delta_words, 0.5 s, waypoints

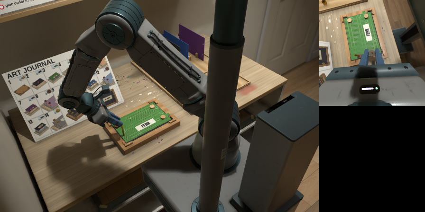R -198 741 765, 54 80 25, 42 0 -91, 19. Base. Camera 863, -4 66 75, 100 5 0

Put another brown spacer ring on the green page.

R right 8 down 15 away 5 close 19 B500500500
